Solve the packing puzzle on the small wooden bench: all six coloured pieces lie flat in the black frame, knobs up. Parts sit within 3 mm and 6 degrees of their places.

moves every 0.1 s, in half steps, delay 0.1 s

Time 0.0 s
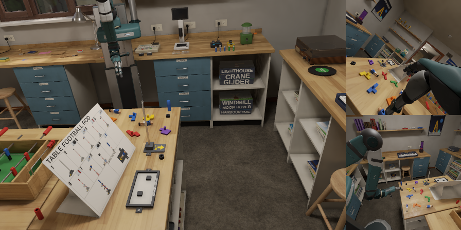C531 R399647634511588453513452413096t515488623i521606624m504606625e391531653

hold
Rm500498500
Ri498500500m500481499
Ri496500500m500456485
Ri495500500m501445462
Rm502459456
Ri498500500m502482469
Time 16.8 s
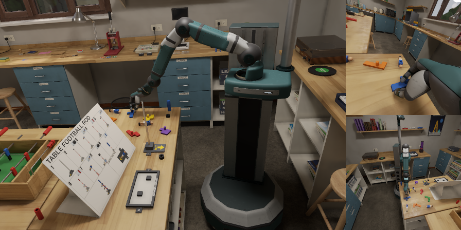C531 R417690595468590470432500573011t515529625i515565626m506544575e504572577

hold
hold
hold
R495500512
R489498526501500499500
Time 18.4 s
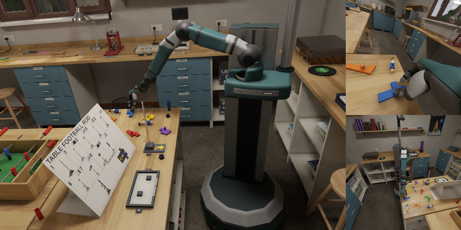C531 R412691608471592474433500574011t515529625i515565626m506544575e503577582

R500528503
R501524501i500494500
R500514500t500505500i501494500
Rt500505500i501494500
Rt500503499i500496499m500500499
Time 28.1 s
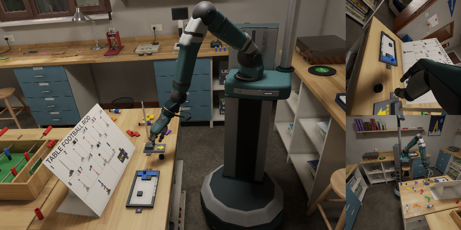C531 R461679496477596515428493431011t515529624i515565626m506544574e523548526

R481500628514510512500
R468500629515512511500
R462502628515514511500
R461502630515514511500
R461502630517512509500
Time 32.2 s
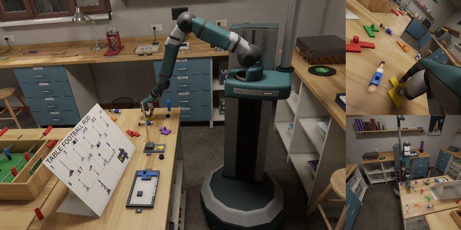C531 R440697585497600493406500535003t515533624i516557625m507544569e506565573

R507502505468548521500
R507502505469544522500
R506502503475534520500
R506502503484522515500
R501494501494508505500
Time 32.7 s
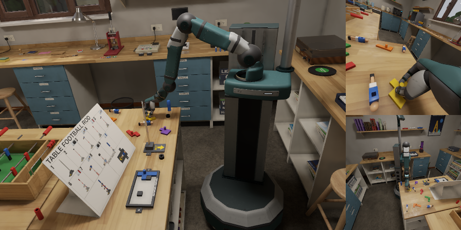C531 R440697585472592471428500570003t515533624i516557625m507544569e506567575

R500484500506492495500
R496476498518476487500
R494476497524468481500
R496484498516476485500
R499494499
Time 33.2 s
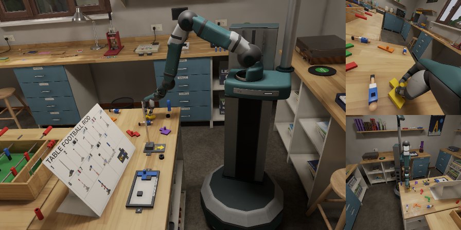C531 R440693586480595476422499562003t515533624i516557625m507544569e508563574

hold
hold
R507488483
R516476464497498500500
R527466435493496498500
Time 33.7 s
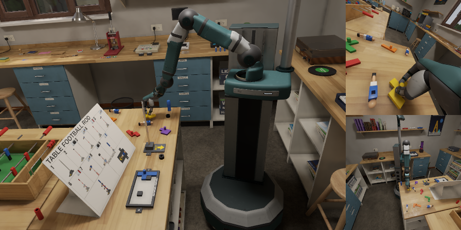C531 R441691584484596477419500559003t515533624i516557625m507544569e509561573

R536460411490494498500
R542456395490492498500
R545456389489492497500
R546456386489490497500
R546456383489490497500
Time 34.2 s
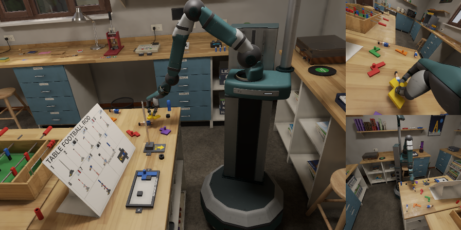C531 R450681562486594469416506554002t515533624i516557625m507544569e516549561

R546456381488488495500
R546456381488488495500
R546456381489486494500
R545456379489484494500
R539462376490482495500
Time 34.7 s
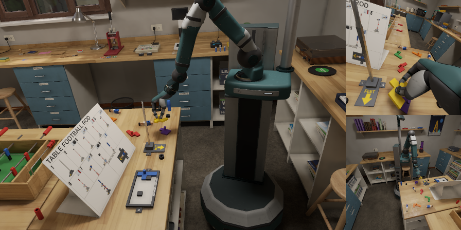C531 R463669533493591459411513544002t515533624i516557625m507544569e528538548

R529472371493478495500
R510492367496474498500
R491514365500470503500
R474534370503468506500
R463546375505466509500
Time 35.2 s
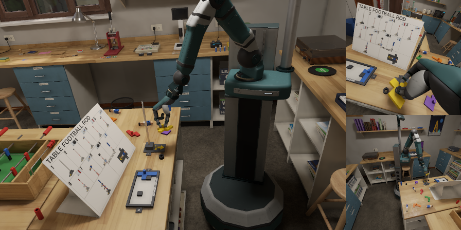C531 R467665501504589455404516524002t515533624i516557625m507544569e533537536

R458550379505468512500
R457552380505468512500
R458552382505470512500
R458552385505472512500
R462552395502476511500
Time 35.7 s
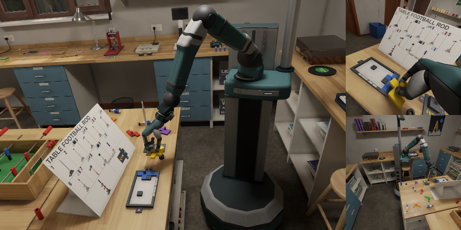C531 R457678471508592463400508496002t515533624i516557625m507544569e521554519

R468550411502480511500
R478546437501486507500
R486538464500492506500
R494524487
R497508497
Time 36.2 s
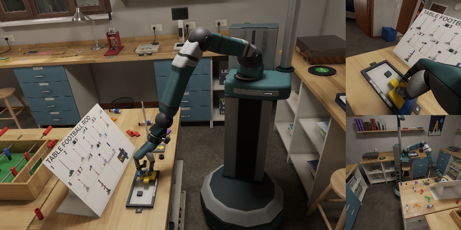C531 R449690451508594467402501481002t515533624i516557625m507544569e516571509

hold
R500500500
hold
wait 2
R494500497509498492500
R493502495515496484500
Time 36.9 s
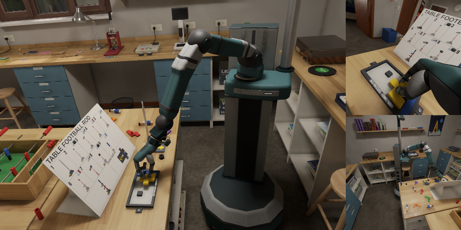C531 R449691451507594466402500480002t515533624i516557625m507544569e515572508

R494502497512498486500
R499504499
R500504500
R500506500
R500506500
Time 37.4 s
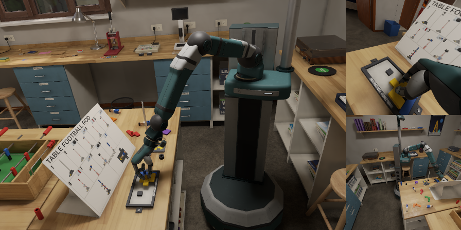C531 R449692450515595473403510479002t515533624i516557625m507544569e515574508

R500506500
R500504500
R499504501497502500500
R499504501500502500500
R500506500500498500500
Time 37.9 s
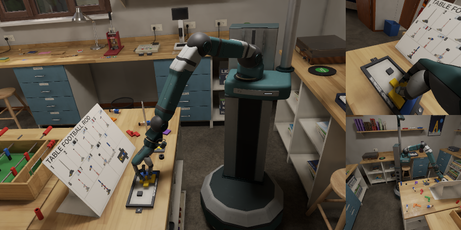C531 R448693450515595473403509480002t515533624i516557625m507544569e514575507

R499506499501498501500
R500504500
R507504505495498510500
R512504511491496519500
R511504509492496515500
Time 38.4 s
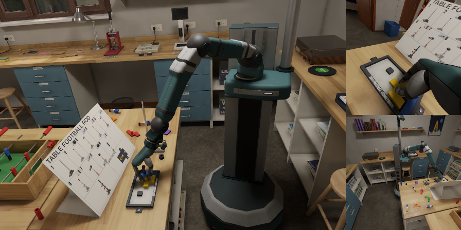C531 R449695451513595472403506478002t516533624i516557625m507544569e514575507

R503506503
hold
hold
hold
Rt499502500i500499500
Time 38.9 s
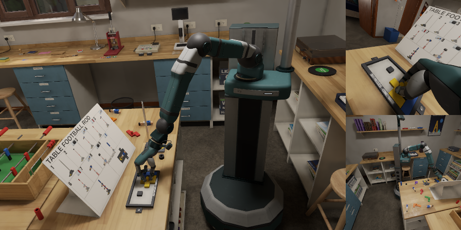C531 R450696451507595469403499477003t516533624i516558625m507544569e514575507

Rt500499500i500499500
Rt500498500i500502500
R500500500t500495500i500504500
hold
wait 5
R500488500t500501500i500503500m500500502
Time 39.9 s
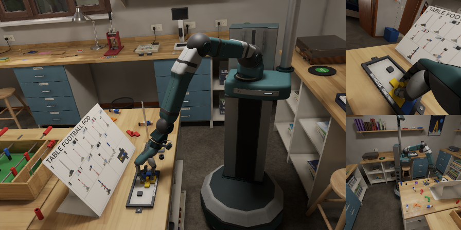C531 R450696452507595469403499477009t516528624i516562625m507544569e514575507

R500468503i499503500
R493442517503504494500t499500500m500500502
R485424540509508486500m500500502
R477412561514512479500i500501500
R472412576516516472500m500500502
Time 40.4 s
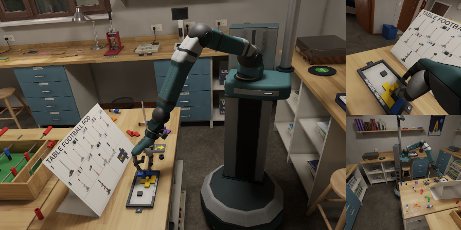C531 R448683457511595472402506481010t515529624i515564625m507544572e516566511

R467412586517518468500
R466416590517518468500
R464426597517516471500
R461442606516514472500
R459466613514510479500
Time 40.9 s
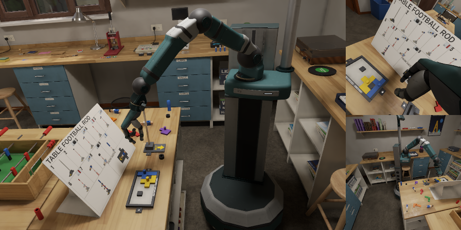C531 R440662480532593482405532499011t515529624i515565625m507544574e518555524

R457494620511504485500
R460516623509500492500
R461532618507496499500
R463542614507492505500
R464548613507490507500
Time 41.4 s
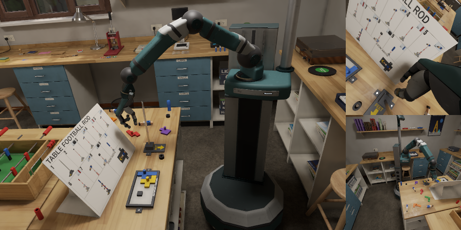C531 R430664511539591490408540503011t515529624i515565625m507544574e511558536

R466550612507490507500
R465552610507490507500
R469562600507490507500
R474576582507492507500
R484576554504494504500
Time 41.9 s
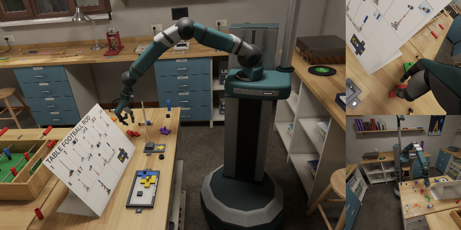C531 R422678538534594499406534498011t515529624i515565625m507544574e503567547

R492566526
R498544507
R501520501
hold
hold
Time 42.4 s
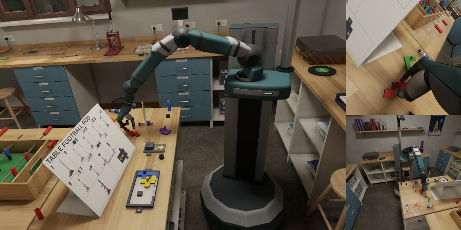C531 R420690544533594501406533496011t515529624i515565625m507544574e499576550

hold
hold
R500512500
R500524500t500504500i500495500
R500528500
R500522500i500494500
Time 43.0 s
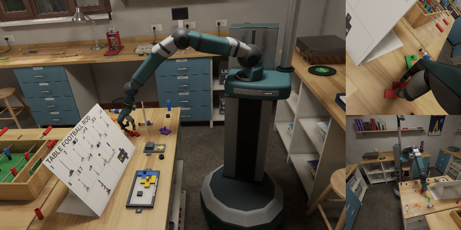C531 R420694544533594501406533496008t515530624i515563626m507544574e498578550

R500514500t500503500i501494500
Rt500501500i501496500
Rt500503499i500497498
R501500499t501506498i501495497m500500497
R501494499i501495498
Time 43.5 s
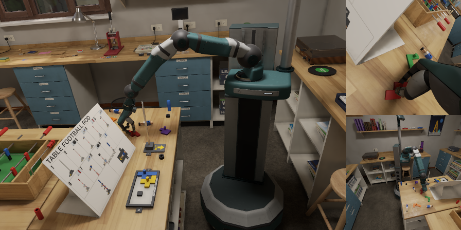C531 R420696544533594501406533496004t515532624i516558625m507544574e497580550

R500484500t501507499i501494499m500500497
R500474500t500506499m500500497
R500470500m500500497
R500480500i501493498m500500497
hold
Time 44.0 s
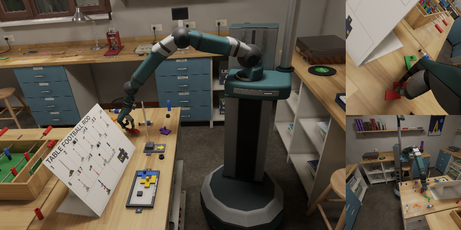C531 R420691543532595501406533496003t515534624i516558626m507544569e499577550

Rm500500497
hold
R501498501500502500500
R504486504496510498500
R507476510493524495500
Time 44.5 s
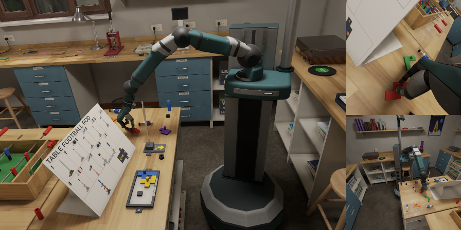C531 R420690544533594500406533497003t515534624i516558626m507544565e499576550

R512470519489542494500
R514468522486558491500
R516480515484568488500
R514492501484572488500
R512508489484572488500
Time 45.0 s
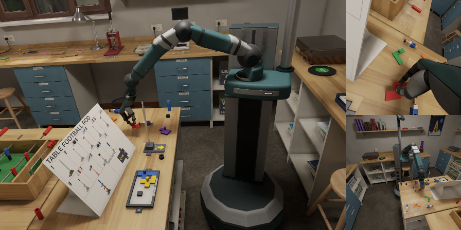C531 R423684546533590473416542536003t515534624i516558626m507544565e501570553

R511518482485572486500
R511524477487572485500
R511528474488572487500
R508534476492562488500
R508538482495548491500
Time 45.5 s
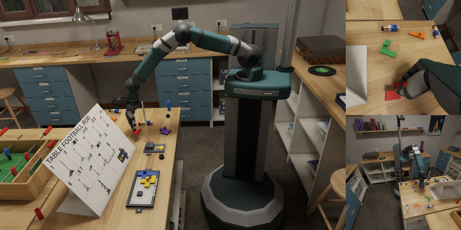C531 R426689540516582445459556572003t515534624i516558626m507544565e500572551

R503536489497528494500
R502530496499512499500t501504499i500495499m500500499
R501518499t500502500i500498500m500500499
R500506500t500499500i500502500m500500501
R500502500500500500500t500497500i500504500m500500501
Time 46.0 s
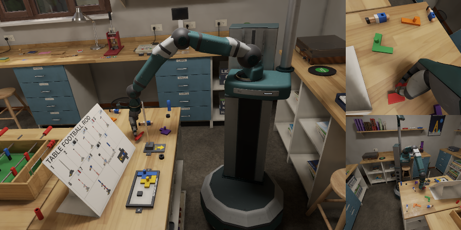C531 R426696537508581441474558577004t516533624i516558626m507544565e498578550

Rt500495500i500506500
hold
hold
hold
hold
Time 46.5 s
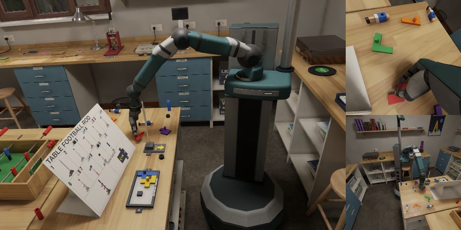C531 R426696537508581441474559577011t515528624i516564626m507544566e498578550

hold
hold
R500498500
R501494499
R506478503501498501500
R514460512501492504500i500501500
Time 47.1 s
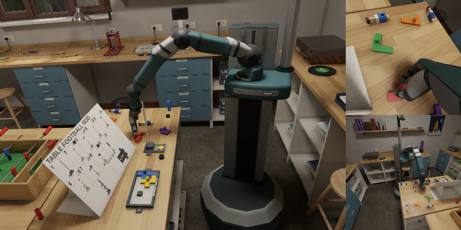C531 R426695537508581441474558577012t515528624i516564626m507544566e498577550

R535448533504476513500t500501500m500500502
R553446549507460523500
R546458542511446527500m500498505
R526476520515438529500
R500496494520436528500i499500499m499499504
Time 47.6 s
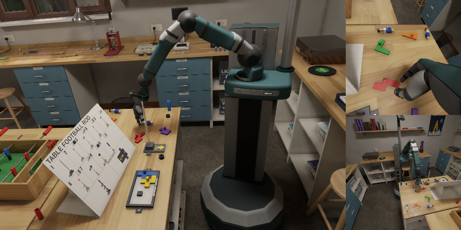C531 R436684546512586450441546566011t515528624i516565626m507543569e507561554

R483508478523436528500
R475514469524436527500m500500502
R471516464525438528500m500501502
R471518462525442528500
R474516465527446527500
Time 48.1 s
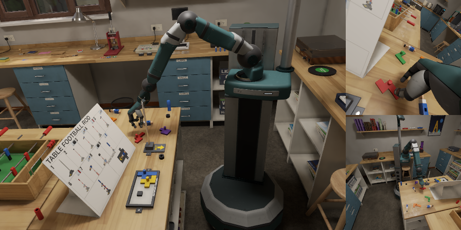C531 R430687541510597477405516527011t515529624i515565625m506543573e507561551

R482516474522458521500m500501501
R488514481516472515500
R495510488
R497504494503496503500
hold
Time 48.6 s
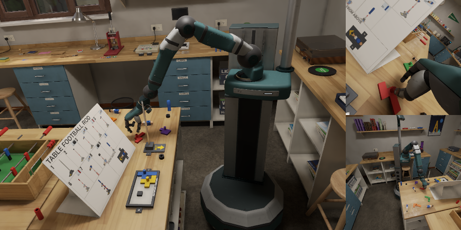C531 R426690537500600493400500500011t515529624i515565625m506544574e504565548

hold
hold
R507510496
R515522492500500500500t499505500i500496500
R512528492
R504526496500500500500t500505500i501496500
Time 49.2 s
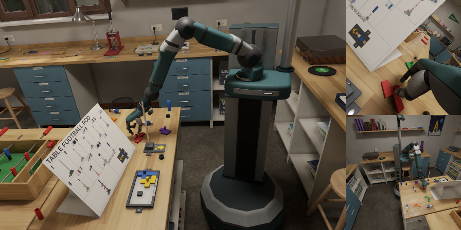C531 R428693535500600493400500500008t515531625i515564625m506544574e504566547

R500516500t500505500i500496500
R500506500t500505500i500496500
Rt500505500i500496500
Rt500503499i500498499
R500494500t501505498i501495498m500500497
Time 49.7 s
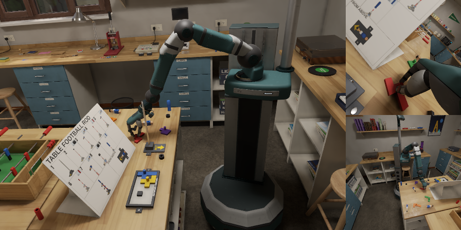C531 R428696535500600493400500500002t515536625i515560626m506544574e502568547

R500486500
R500478500t501507498i501493498m500500497
R500478500i501494499m500500497
R500484500
Rm500500497
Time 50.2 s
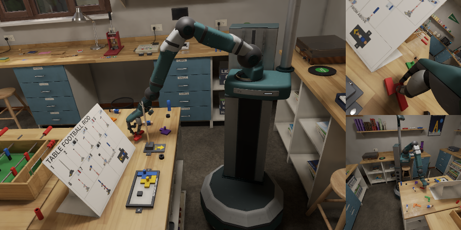C531 R428692535500600493400500500001t515536624i516560626m507544570e504566547

hold
Rm500500497
R501498499
R513484499499502499500
R530468497497504497500
R563456492493506495500
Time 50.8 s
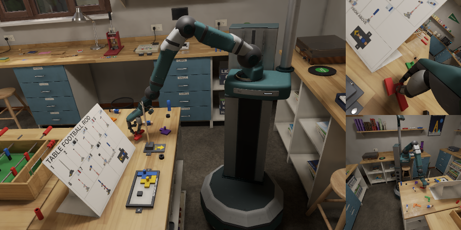C531 R429690535501600493400501500001t515536624i516560626m507544566e505564547

R591452488492508494500
R609452480490506492500
R615454469493500493500
R608464443499484499500
R591478415507466505500
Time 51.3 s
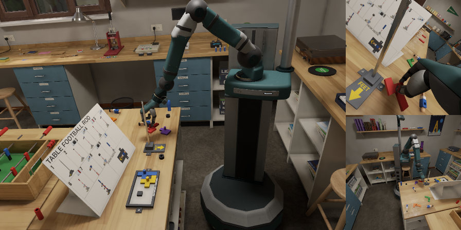C531 R452678531504599487400505505001t515536624i516560626m507544566e518547545

R564492389511454509500
R533502373511450512500
R500510365508456509500
R473514365504468504500
R456514367500476500500
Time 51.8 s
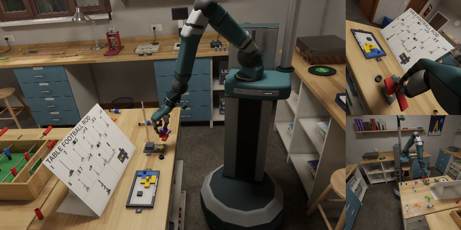C531 R465676504500600495405498469001t515536624i516560626m507544566e525544533

R449514371500482500500
R444514375499484499500
R443514377499486499500
R443516377499488499500
R444516378499488499500
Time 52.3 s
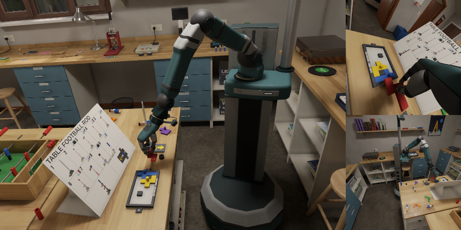C531 R451680473502600496411500454001t515536624i516560626m507544566e519557518

R449524390499490501500
R458532406499492501500
R472540439
R487540471499498501500
R496528490
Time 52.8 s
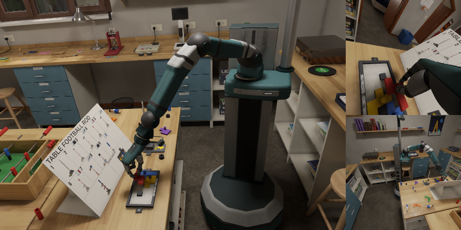C531 R439687448503600496415501447001t515536624i516560626m507544566e514576507

hold
hold
hold
hold
R500502500
R500506500499500501500
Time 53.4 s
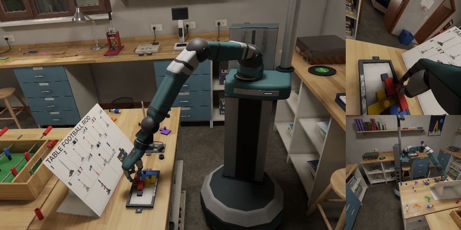C531 R439691447502600496415500447001t515536624i516560626m507544566e513580506

R500506500
R500506500
R500504500
R501504499
R501504499
